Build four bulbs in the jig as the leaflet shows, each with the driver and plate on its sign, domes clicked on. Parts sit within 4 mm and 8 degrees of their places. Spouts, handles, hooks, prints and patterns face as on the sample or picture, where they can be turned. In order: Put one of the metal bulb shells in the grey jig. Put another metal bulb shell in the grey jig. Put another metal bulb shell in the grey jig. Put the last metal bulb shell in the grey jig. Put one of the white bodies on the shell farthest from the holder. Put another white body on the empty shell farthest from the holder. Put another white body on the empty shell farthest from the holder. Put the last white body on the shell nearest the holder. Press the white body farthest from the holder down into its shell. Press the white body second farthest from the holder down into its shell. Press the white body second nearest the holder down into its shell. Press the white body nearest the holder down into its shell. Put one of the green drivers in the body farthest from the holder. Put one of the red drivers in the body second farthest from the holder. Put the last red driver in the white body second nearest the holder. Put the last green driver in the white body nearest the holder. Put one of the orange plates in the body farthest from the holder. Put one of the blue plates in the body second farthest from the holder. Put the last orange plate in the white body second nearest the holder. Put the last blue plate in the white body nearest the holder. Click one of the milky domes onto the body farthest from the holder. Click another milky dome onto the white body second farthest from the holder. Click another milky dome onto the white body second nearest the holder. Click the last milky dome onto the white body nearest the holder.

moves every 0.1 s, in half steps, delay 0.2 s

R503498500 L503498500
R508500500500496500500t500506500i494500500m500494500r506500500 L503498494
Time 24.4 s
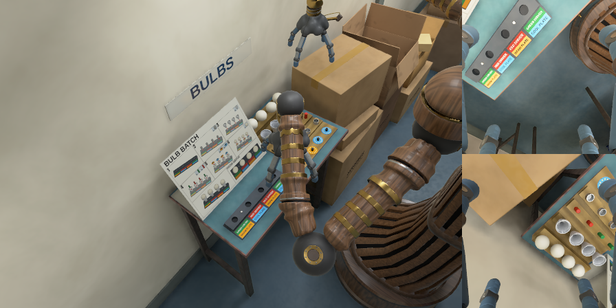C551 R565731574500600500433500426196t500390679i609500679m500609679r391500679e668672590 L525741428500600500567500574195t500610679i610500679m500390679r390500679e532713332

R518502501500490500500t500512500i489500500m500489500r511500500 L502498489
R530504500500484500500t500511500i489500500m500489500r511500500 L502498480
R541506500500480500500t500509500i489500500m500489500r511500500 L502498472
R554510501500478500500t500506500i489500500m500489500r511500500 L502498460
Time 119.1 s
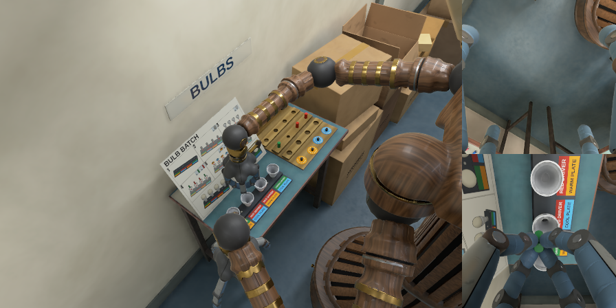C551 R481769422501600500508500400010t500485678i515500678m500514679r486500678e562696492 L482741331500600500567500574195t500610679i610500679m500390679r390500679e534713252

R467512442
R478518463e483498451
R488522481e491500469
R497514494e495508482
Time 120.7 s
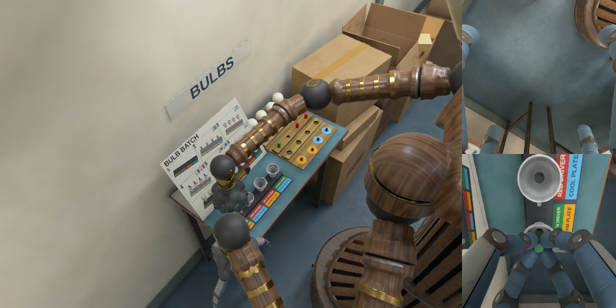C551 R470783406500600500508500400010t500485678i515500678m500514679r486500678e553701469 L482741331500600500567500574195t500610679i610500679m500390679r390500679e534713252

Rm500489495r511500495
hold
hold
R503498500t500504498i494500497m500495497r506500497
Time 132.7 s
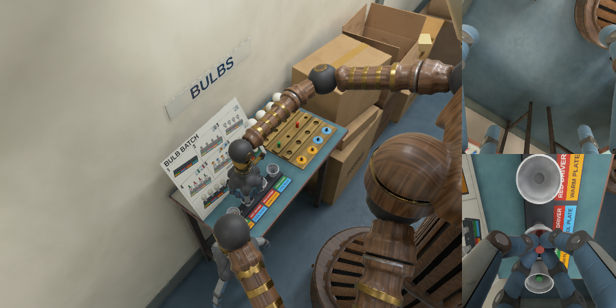C551 R485784422500600500508500400010t500487678i515500679m500517678r485500679e564703490 L482741331500600500567500574195t500610679i610500679m500390679r390500679e534713252

Rt500499500i501500500r499500500
Rt500498499i502500499m500502499r498500499
Rt500498499i502500499m500502499r498500499
R501494501t500494500i506500500m500506500r494500500
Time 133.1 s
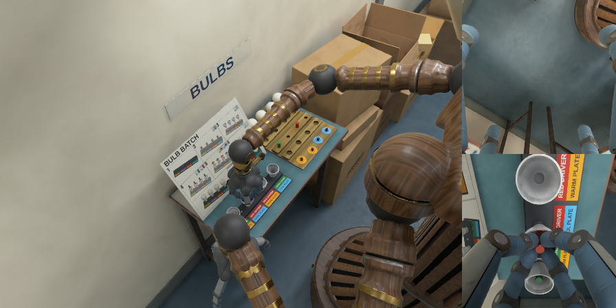C551 R485785422500600500508500400014t500485679i516500679m500518679r483500679e564703490 L482741331500600500567500574195t500610679i610500679m500390679r390500679e534713252

R501488501m500505500r495500500
R504484501m500502501
R504484501t500498500r499500500
R503490500
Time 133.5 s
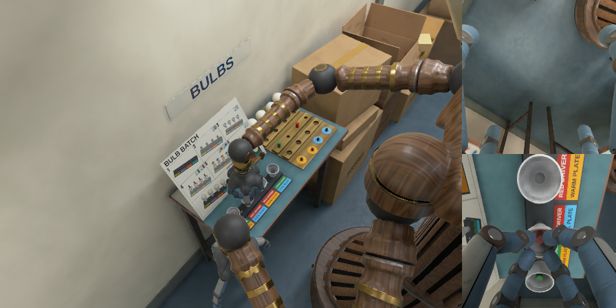C551 R485784422500600500508500400024t500480679i521500679m500523678r479500679e564703490 L482741331500600500567500574195t500610679i610500679m500390679r390500679e534713252

hold
hold
R503498500
R504496501t500497500i503500500m500502500r497500500
R507492507t500492500i507500500m500507500r493500500
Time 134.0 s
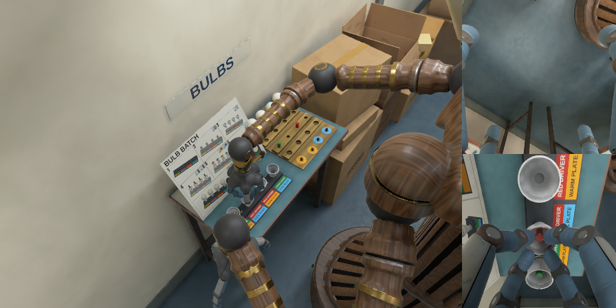C551 R485782422500600500508500400025t500478679i522500679m500522679r478500679e563702491 L482741331500600500567500574195t500610679i610500679m500390679r390500679e534713252

R512486517r493500500
R521486530
R531490546i502500500
R540494562e536498553
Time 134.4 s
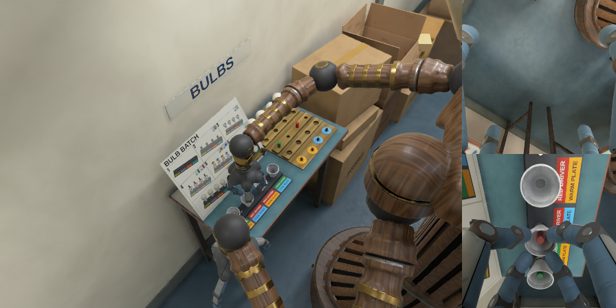C551 R486780425500600500508500400037t500471679i528500679m500528679r472500679e565702493 L482741331500600500567500574195t500610679i610500679m500390679r390500679e534713252

R548496572e544496561
R553498580e553500563
R556500586e560502565
R557502589e563502562
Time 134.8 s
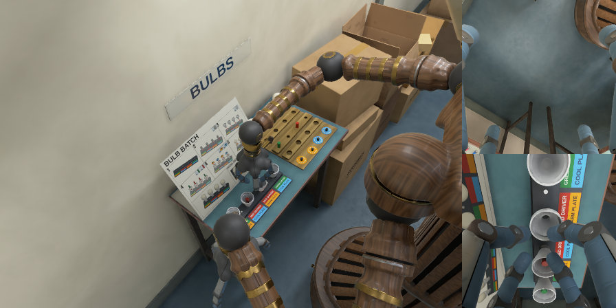C551 R495779439499600500508500400039t500471679i529500679m500529679r471500679e573701505 L482741331500600500567500574195t500610679i610500679m500390679r390500679e534714252

R557502589
R555502587
R555504587
R557504589e571496547
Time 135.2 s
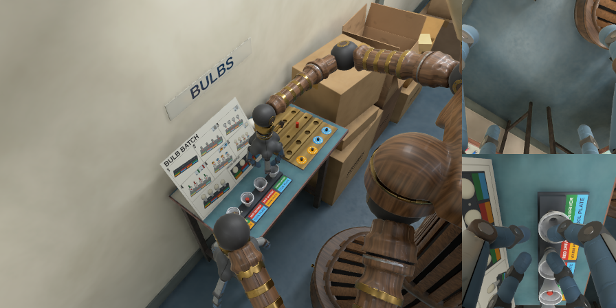C551 R506780456499600500508500400039t500470679i529500679m500529679r471500679e589702520 L482741331500600500567500574195t500610679i610500679m500390679r390500679e534714252

R557504589e572490546
R557502589e573492542
R557502589e575494537
R557502589e575494532
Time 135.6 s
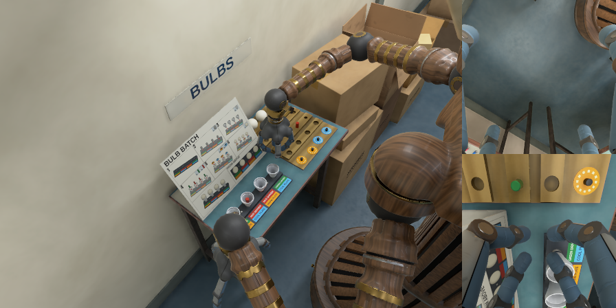C551 R519781479499600500508500400039t500470679i529500679m500529679r471500679e606702532 L482741331500600500567500574195t500610679i610500679m500390679r390500679e534714252

R557504589e573494527
R557504589e573492525
R555506587e573492522
R555506585e567494516
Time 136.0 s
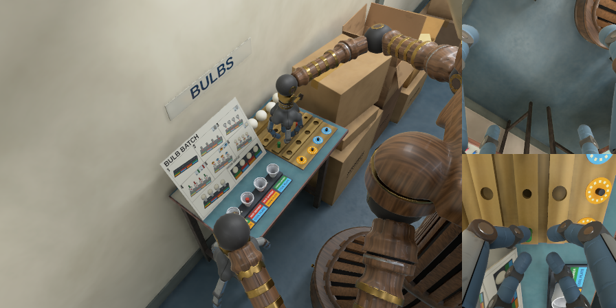C551 R530782496500600500508500400039t500470679i529500679m500529679r471500679e624701540 L482741331500600500567500574195t500610679i610500679m500390679r390500679e534713252

R552508579e564494514
R545510569
R537512557
R527514542
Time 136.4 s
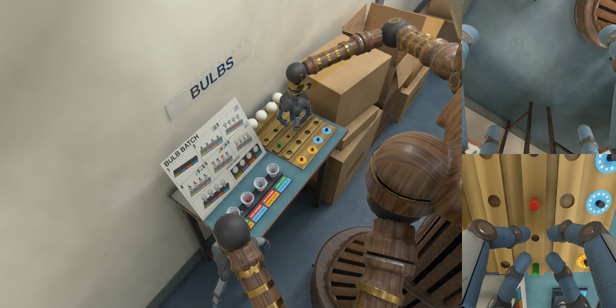C551 R543784517500600500508500400039t500470679i529500679m500529679r471500679e641699544 L482741331500600500567500574195t500610679i610500679m500390679r390500679e534714252

R519516526
R510510512
hold
hold
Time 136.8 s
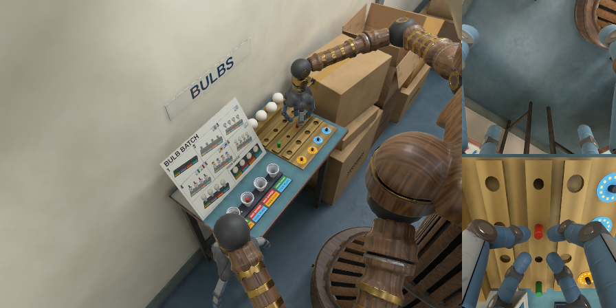C551 R548787525500600500508500400039t500470679i529500679m500529679r471500679e649700545 L482741331500600500567500574195t500610679i610500679m500390679r390500679e534714252

hold
R503514500t500504500i494500500m500494500r505500500
R501528501
R501530501t500504500i494500500m500494500r505500500
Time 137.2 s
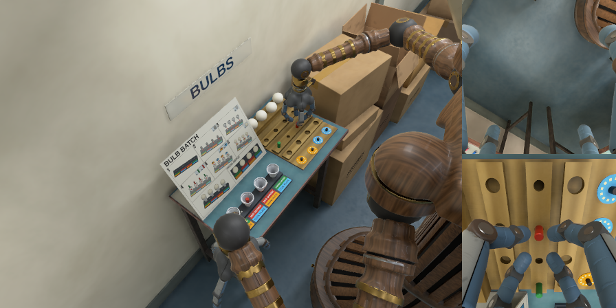C551 R547788525500600500508500400039t500471679i529500679m500529679r471500679e649700545 L482741331500600500567500574195t500610679i610500679m500390679r390500679e534714252

R503524500t500504500i494500499m500494499r505500500
R503518500t500504500i494500499m500494499r505500500
R503510500t500504500i494500500m500494500r505500500
Rt500504500i495500500m500495500r505500500
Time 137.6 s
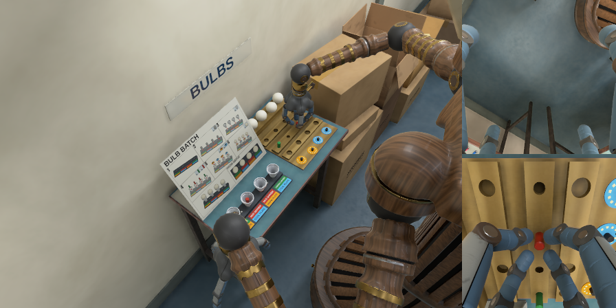C551 R548794525500600500508500400026t500476679i522500679m500522679r477500679e648703544 L482741331500600500567500574195t500610679i610500679m500390679r390500679e534714252

Rt500504500i495500500m500495500r505500500
Rt500504500i494500500m500494500r506500500
Rt500505500i495500500m500495500r506500500
Rt500505500i500500499m500499499r501500499
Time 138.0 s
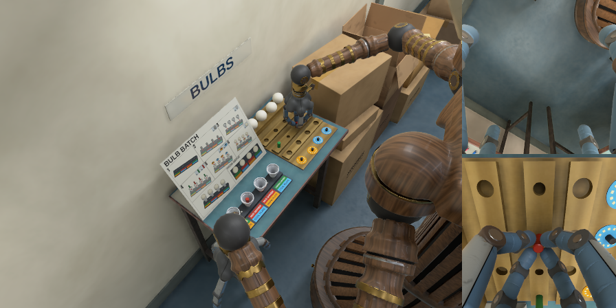C551 R548795525500600500508500400015t500481679i516500679m500516679r482500679e648704543 L482741331500600500567500574195t500610679i610500679m500390679r390500679e534714252

Rt500501500i496500498m500496498r504500498
Rt500503497i491500495m500491495r509500495
Rt500506496i486500493m500486493r513500493
R503498500t500505497i489500495m500490495r511500495
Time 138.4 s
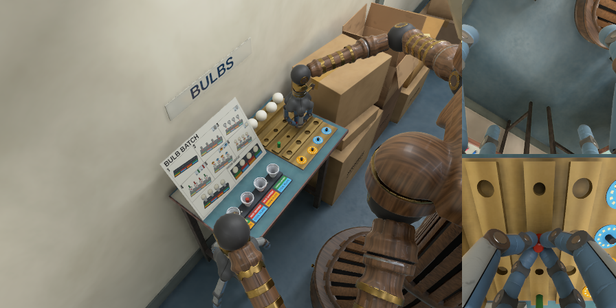C551 R548795525500600500508500400012t500483680i515500680m500515680r484500680e648704543 L482741331500600500567500574195t500610679i610500679m500390679r390500679e534714252

R503486500t500505497i490501495
R501474499e496482504
R500462497i489501494r511501494e496474507
R495452490t500506497m500490495
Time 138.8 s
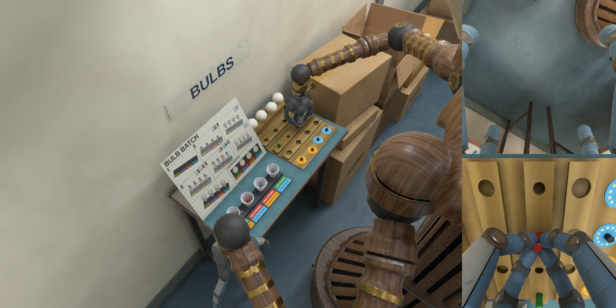C551 R548793525500600500508500400011t500483679i514499680m500513679r484499680e649704543 L482741331500600500567500574195t500610679i610500679m500390679r390500679e534714252

R488450472
R479456455
R467464439
R459468426
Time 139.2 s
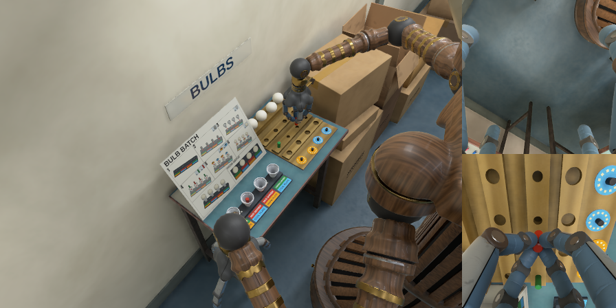C551 R545783521500600500507500400011t500483678i514499679m500513679r485500680e647699545 L482741331500600500567500574195t500610679i610500679m500390679r390500679e534714252

R453474415e422494487
R452482408e417496483
R450486407e419502479
R450488407e414506472
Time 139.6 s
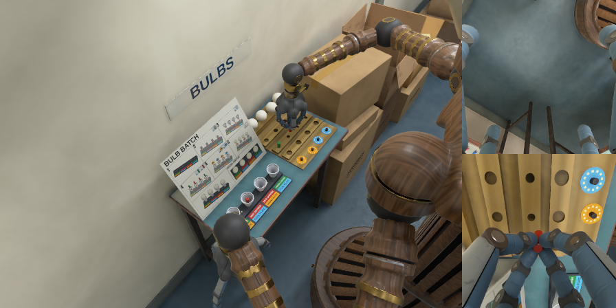C551 R537777506500600500507500400011t500483678i514499679m500513679r485500680e634697543 L482741331500600500567500574195t500610679i610500679m500390679r390500679e534713252

R449488408e417506469
R450490410e414504463
R452490408e415504459
R450490407e417504455
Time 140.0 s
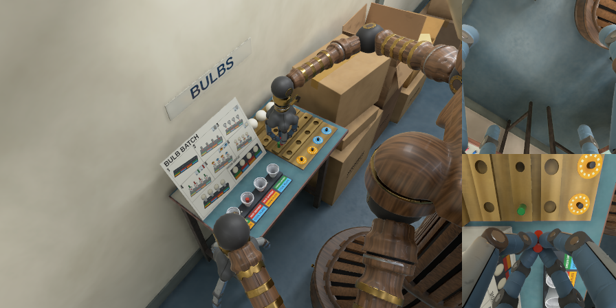C551 R524775483500600500508500400011t500483678i514499679m500513679r485500680e615697537 L482741331500600500567500574195t500610679i610500679m500390679r390500679e534713252

R450490407e416502449
R450490407e419500446
R453492410e423504442
R455496414i488501493m500489493r512501493e429502441
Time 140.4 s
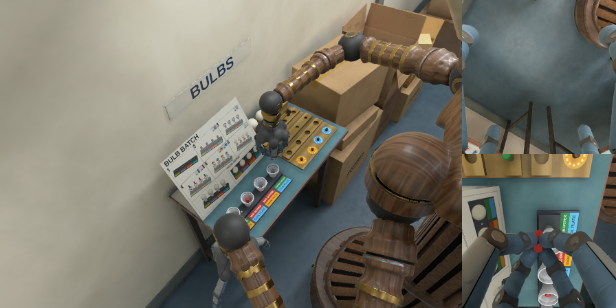C551 R512773462501600500508500400011t500483678i514499679m500513679r485500680e596698527 L482741331500600500567500574195t500610679i610500679m500390679r390500679e534713252

R461498425t500507496i487501493r513501493e439500445
R467500439m500488493
R477508457
R486512471t500507496
